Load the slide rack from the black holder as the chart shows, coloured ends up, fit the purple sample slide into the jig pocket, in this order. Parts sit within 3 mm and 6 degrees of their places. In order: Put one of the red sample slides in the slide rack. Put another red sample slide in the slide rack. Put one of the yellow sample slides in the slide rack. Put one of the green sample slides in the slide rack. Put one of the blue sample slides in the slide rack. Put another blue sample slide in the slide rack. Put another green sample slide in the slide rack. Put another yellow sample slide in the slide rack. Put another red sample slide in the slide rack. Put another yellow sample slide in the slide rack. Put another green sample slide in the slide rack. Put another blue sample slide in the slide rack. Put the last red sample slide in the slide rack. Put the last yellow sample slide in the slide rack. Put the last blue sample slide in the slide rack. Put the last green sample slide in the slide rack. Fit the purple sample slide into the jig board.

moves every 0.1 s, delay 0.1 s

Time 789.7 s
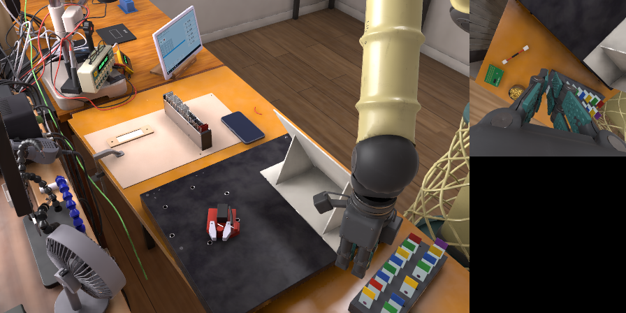C543 R550662355500600500559500581011e563523442

R549506510500508500500
R547509514500507499500
R543515515500506499500
R538520513500505500500e521496484
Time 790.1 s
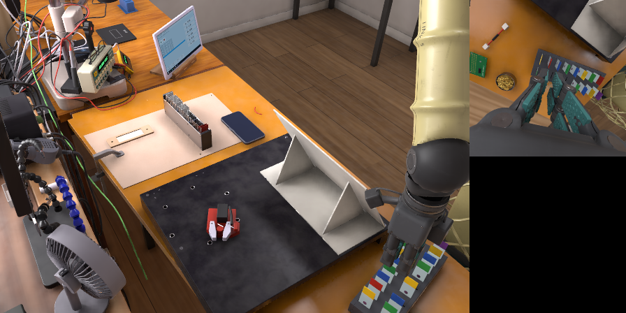C543 R570666359500600500569500573011e576516436

R528525509
R517528506500501499500
R508528503
R503525501
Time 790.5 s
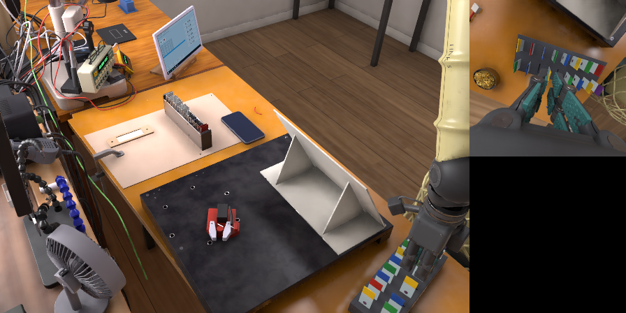C543 R581677362500600500571500570011e584517427

R500520500
R500515499
R500511499
R500509500
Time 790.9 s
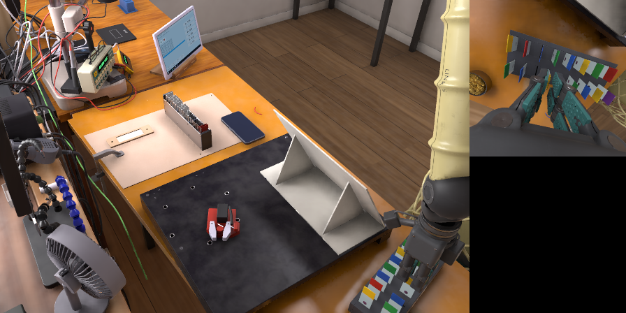C543 R581685362500600500571500570011e583522421

hold
R501502500
hold
hold
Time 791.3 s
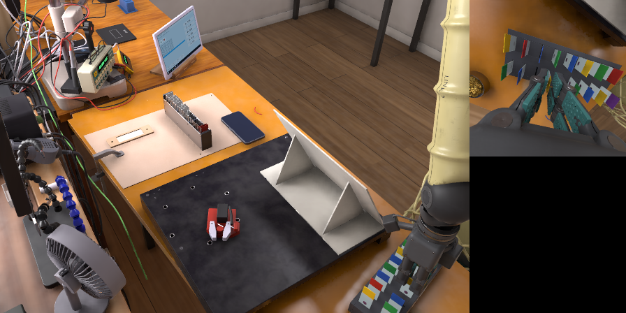C543 R582687362500600500571500570011e584524419

R501500500
R502500501
hold
hold
hold
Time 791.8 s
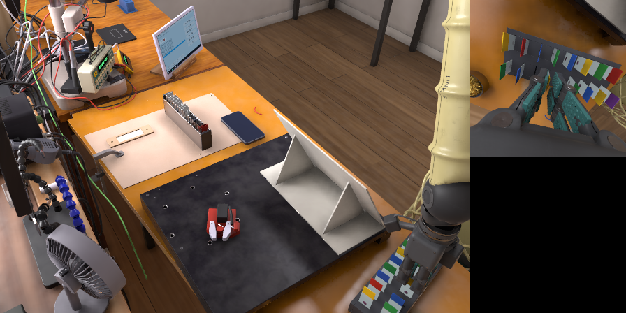C543 R582687362500600500571500570011e584523418

hold
R500500500500500500489
hold
hold
hold
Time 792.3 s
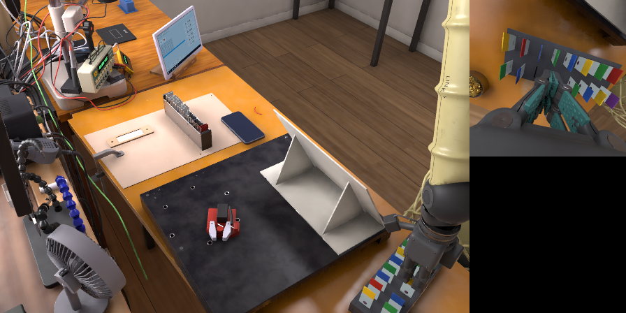C543 R582687362500600500571500570000e584523418

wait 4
R501500501
hold
hold
R500500500
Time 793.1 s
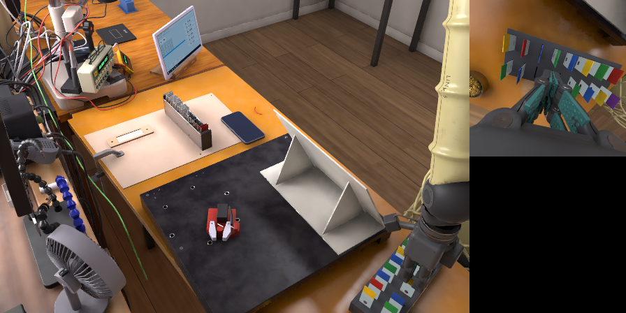C543 R582687362500600500571500570000e584523418

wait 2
R500499500
R500497500
R500495500e497498505
R500494499
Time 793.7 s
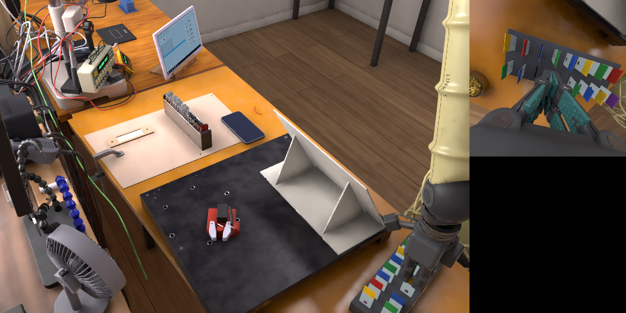C543 R582687362500600500571500570000e584523419

R500493499
R500493500
R500492500
R500492500
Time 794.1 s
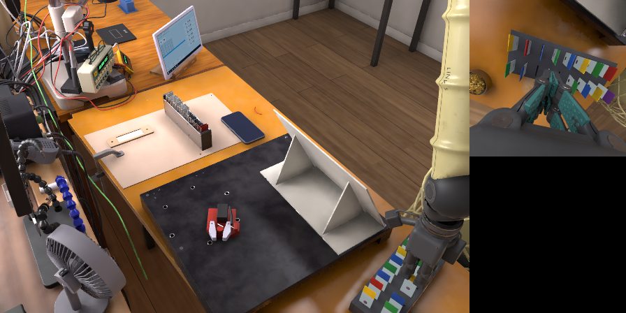C543 R582684362500600500571500570000e584522421

R500492500
R500492500
R500493500
R500494500
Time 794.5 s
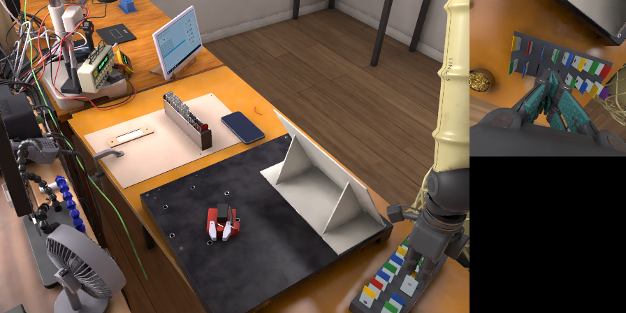C543 R582680362500600500571500570000e584519423

hold
hold
hold
R500495500
R500490500
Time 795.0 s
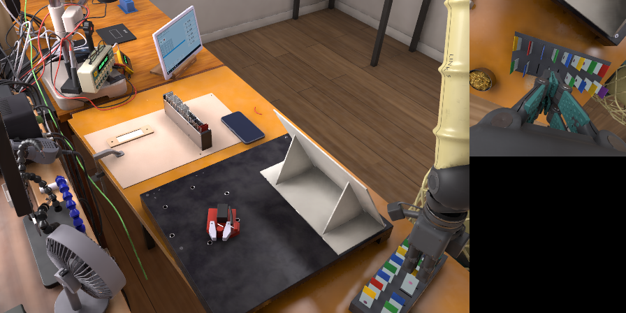C543 R582679362500600500571500570000e584519424

R500482500e498490514
R500475501
R499467500
R498463499e500483526
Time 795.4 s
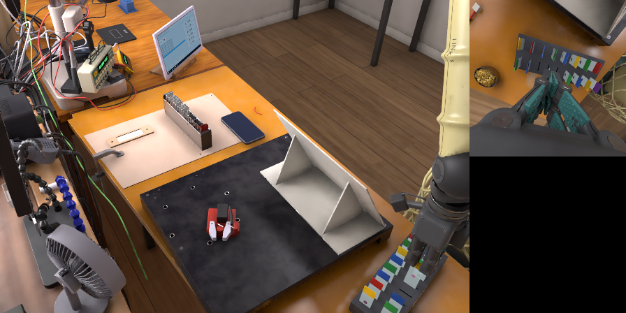C543 R582672362500600500571500570000e584514430

R493466497500498500500
R484473495500497500500
R474481491500496500500e482503516
R465488488500495500500
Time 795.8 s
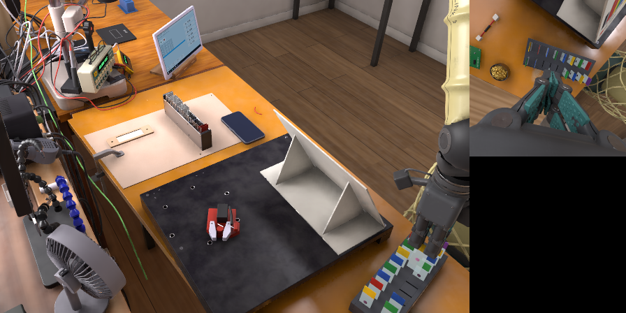C543 R578657361500600500570501572000e583509440

R457494488500493500500
R452499490500492500500e469519507
R450500495500491500500
R449500501500490501500
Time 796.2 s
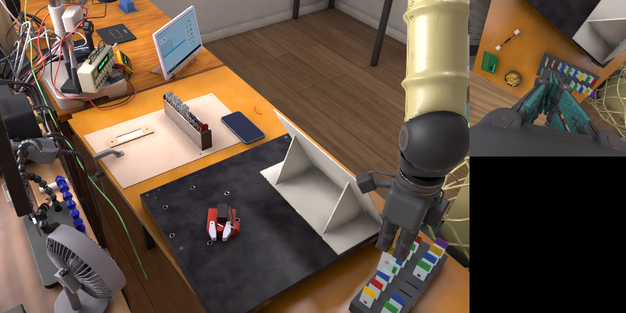C543 R560654357501600500562500578000e571515444

R451500512500489501500e472515522
R454499521500488501500
R458498530500488501500e475509535
R462497535500487500500
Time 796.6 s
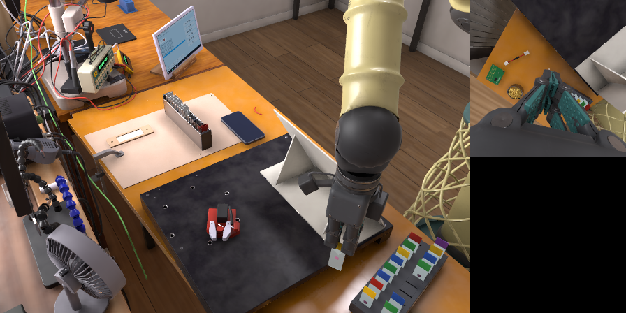C543 R539654361500600500548500588000e558522454

R468499540500487500500
R472500543500487500500e484504543
R475499545500486501500
R475498546501485501500e487505547
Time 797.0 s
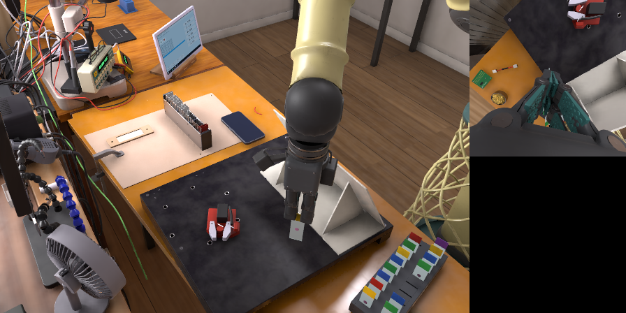C543 R524654378500600499530501595000e549525472

R475498546501486500500
R475498545501486500500e489509547
R475498545501485500500
R475500545501486500500e493512546
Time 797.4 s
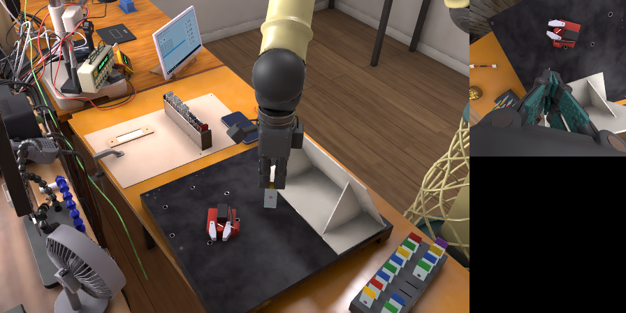C543 R513653398500600499508501600000e544528493

R475500546501486500500
R475500546500486500500
R477500546500486500500e498514546
R478500546501487501500
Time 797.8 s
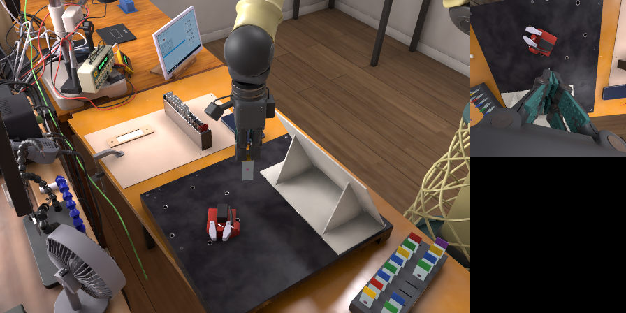C543 R502653419501600499486501599000e542533514

R478499547501487501500e501515544
R479498546501487500500
R480498547501488500500e505517543
R481499547501489500500
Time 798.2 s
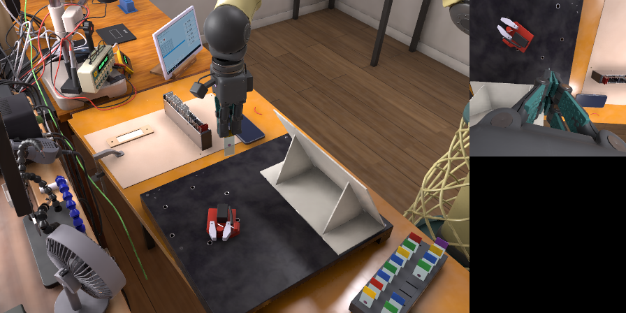C543 R492653439500600499467501594000e542540534

R482500547501490500500e508518541
R482499547501491501500
R483500548501492501500e511519538
R483500548501492500500
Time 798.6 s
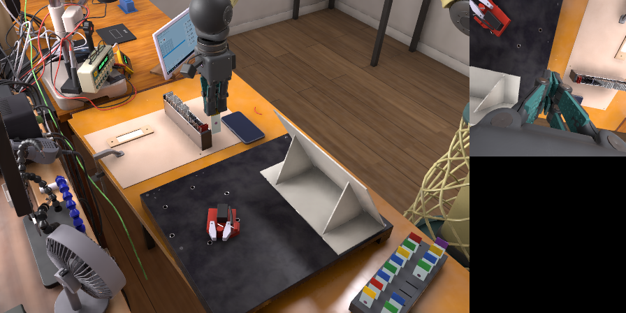C543 R484653460500600500452500588000e546548552

R482503546501493500500
R482506542501495500500e508520527
R486513534501497500500
R490519526
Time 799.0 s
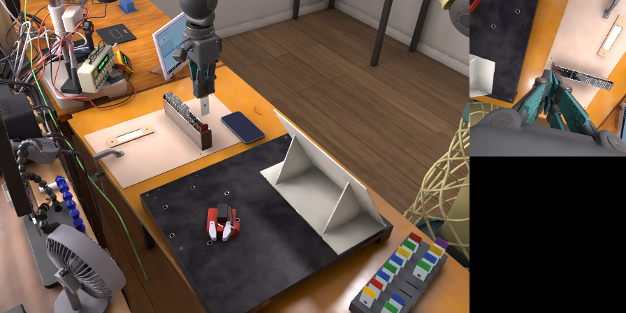C543 R476654480500600499443501582000e550558567

R494519515
R498517507
R501513501e498507502
R502510499
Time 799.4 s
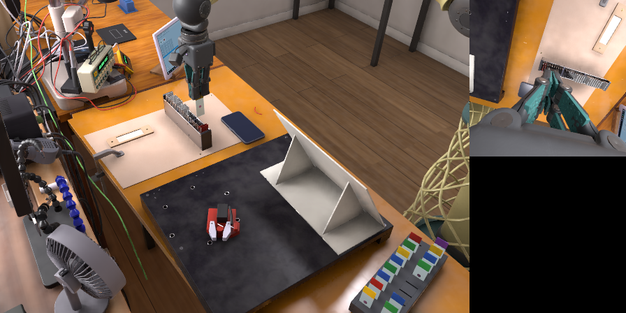C543 R473663488501600500442500582000e550563570

R501508499
R501506499
hold
R500501500
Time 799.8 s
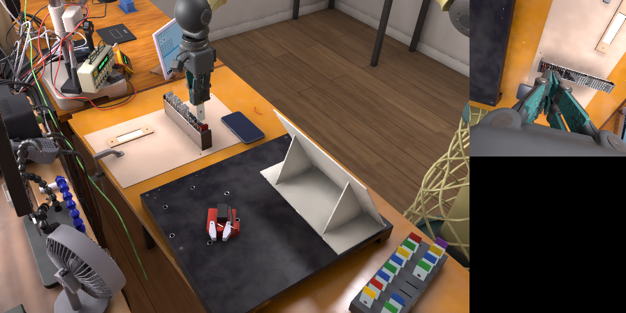C543 R474667488500600500442500582000e549564570

hold
hold
hold
hold
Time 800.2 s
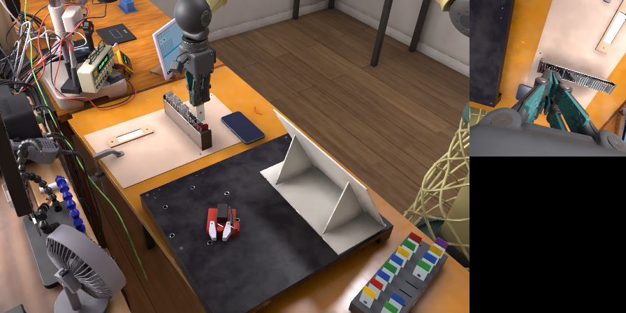C543 R473668488500600500443500582000e549565570

R502498499
R502498498
hold
hold
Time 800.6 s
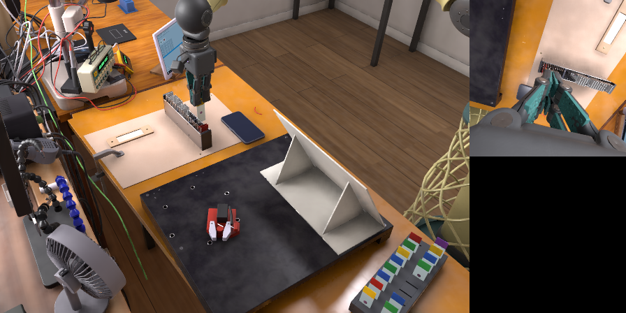C543 R474667488500600500442500582000e549564570

hold
R500500499
R499501499
R499503499
R499504500
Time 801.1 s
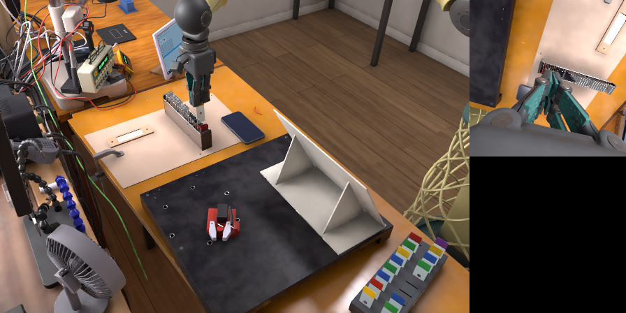C543 R473668488500600500443500582000e549564569

R500505500
R500505500
R501506500
R501506500
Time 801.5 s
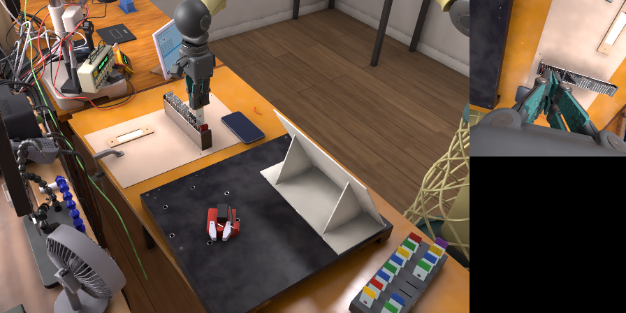C543 R473670488500600500442500582000e548565569

R501506500
R500505499e499505502
R500504499
R501503500
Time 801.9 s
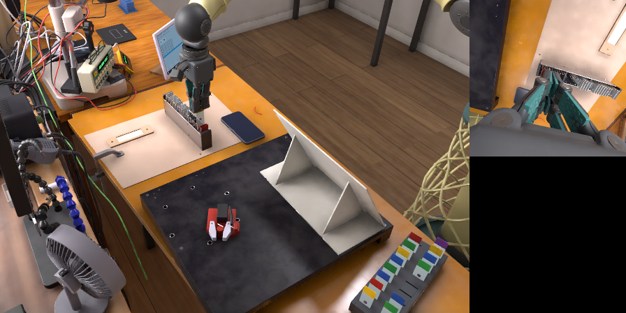C543 R473673488500600500442500582000e548566569

hold
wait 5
R500500500
hold
hold
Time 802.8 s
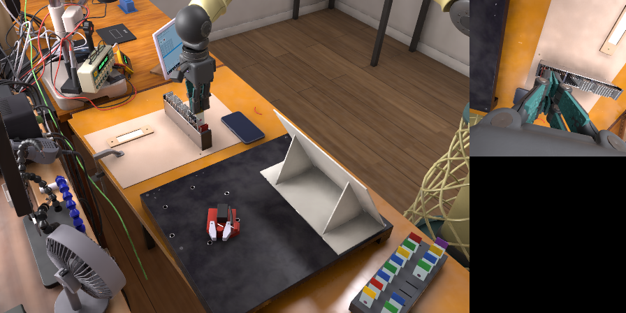C543 R473674488500600500442500582000e547567569

hold
R501503499
R501506499
R500509500
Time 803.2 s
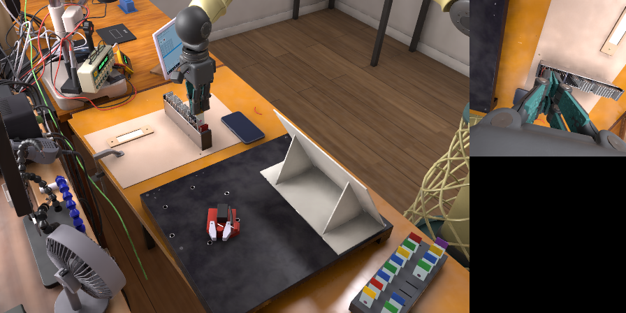C543 R473675488500600500442500582000e547567568

R500511500
R501513499
R501513499
R501511499
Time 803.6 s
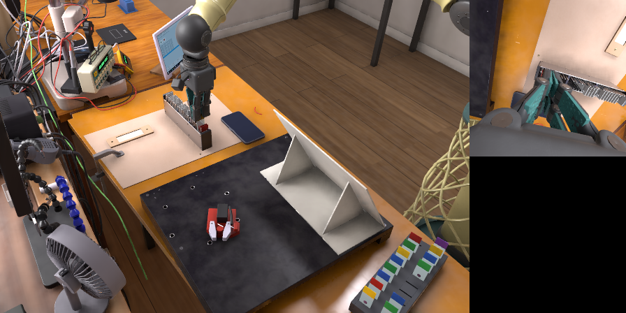C543 R473680488501600500442500582000e546568567

R501509500e498506501
R501507500
R500505499
hold
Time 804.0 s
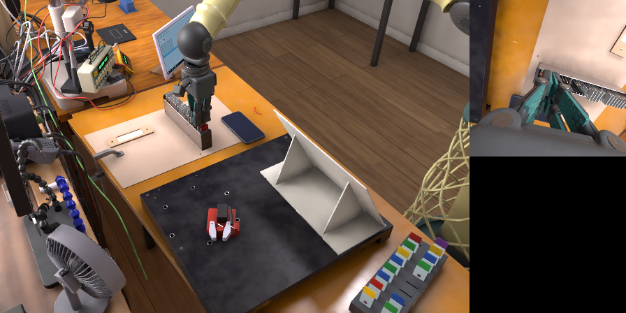C543 R473684488500600500442500582000e544569566

hold
hold
hold
R501500500500500500514
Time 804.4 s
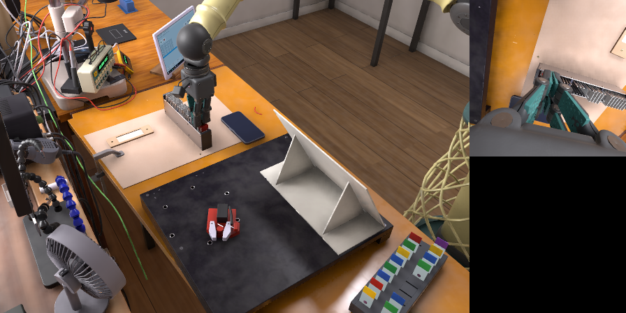C543 R473685488500600500442500582000e544569566

R501500500500500500506
hold
hold
hold
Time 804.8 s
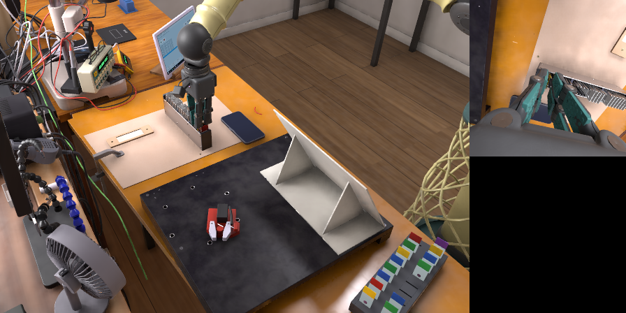C543 R473685488500600500442500582012e544570566

hold
R500494499
R500489499
R501482500
R502476499
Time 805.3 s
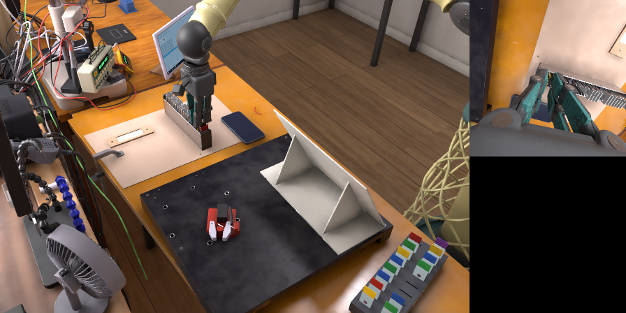C543 R473683488500600500442500582012e545569566

R503473494500501500500e506492504
R506474486500502500500
R509476475500504500500
R512478465500505500500e495479478
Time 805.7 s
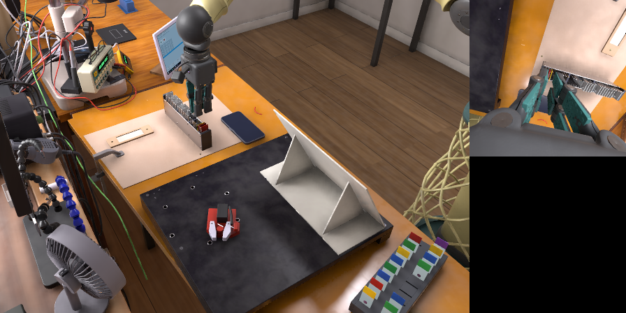C543 R474672485500600500444500583012e547565567

R515482456500507500500
R519487452500508500500e491479467
R519489452500509500500
R520491453500510500500e492481466
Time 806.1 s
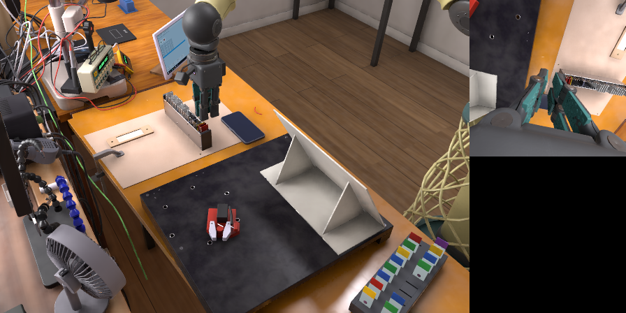C543 R480664468500600500452500588012e544555555

R520492453500511500500
R520493452499511500500e493481462
R521493451499512500500
R522494452499513500500e496484460
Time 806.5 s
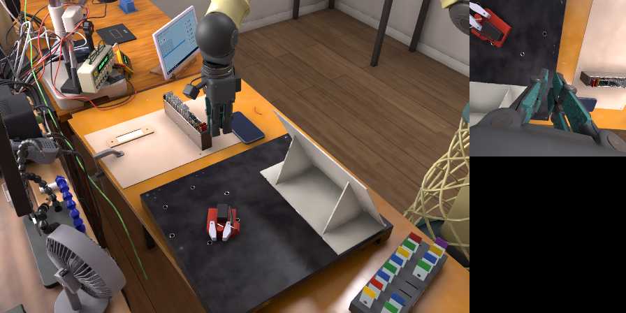C543 R489661447499600501467499594012e541545538

R523496453499513499500
R523497453499513499500e498486458
R523497452499514500500
R523497452499514500500e501487455
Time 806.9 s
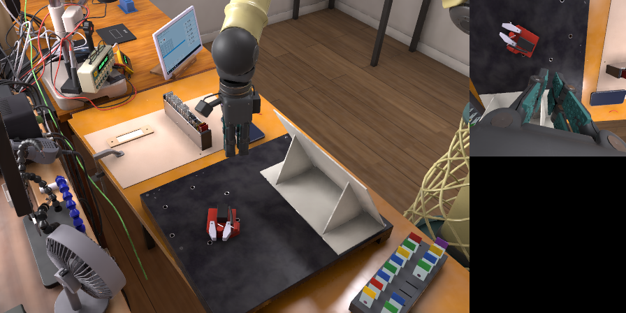C543 R498659426500600501486499599012e540538519

R524498453500514500500
R524500454499514500500e504490455
R525501455499515500500
R525500456499515500500e507492456
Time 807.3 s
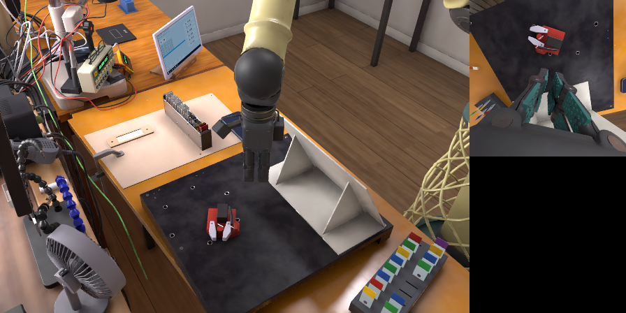C543 R508659406500600501507499600012e541532498

R525500455500514500500
R524501455500514500500e510495455
R525502454499514500500
R526502454499513500500e513498455
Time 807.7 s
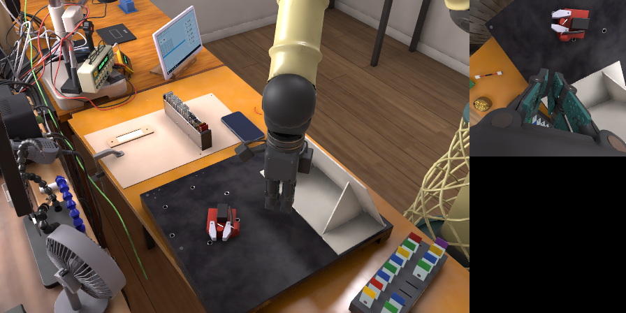C543 R519659386500600501529499596012e545529478

R526501453499513500500
R526502453499512500500e515500456
R526503455499512500500
R528504457500512500500e517503459
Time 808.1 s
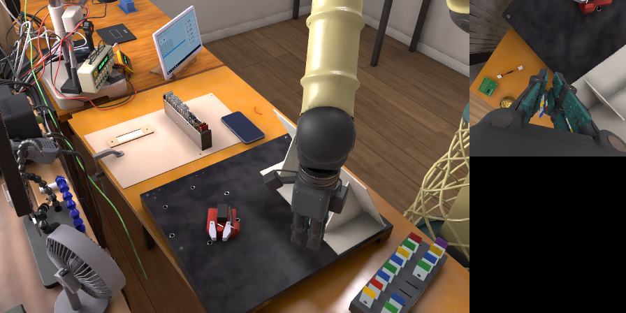C543 R530660366500600500547500588012e551528457

R533503460500511500500
R537504466499509500500
R539505477499508500500e521495473
R539506488499507500500
